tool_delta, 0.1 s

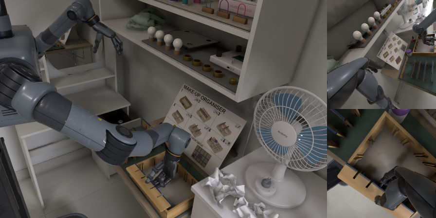R -6 816 728, -71 48 -52, 39 88 27, 23, tips 17 27 123, 25 67 125, 6 67 124, -13 41 66. L -245 455 1214, 0 100 0, -100 0 0, 96, tips 17 13 122, 29 -106 123, 6 -107 125, -18 -107 121. Base. Camera 1669, 3 54 84, 100 -6 0

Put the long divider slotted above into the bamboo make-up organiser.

R500500500500500500495t500504500i499494499m500496500r500500500 B500500500
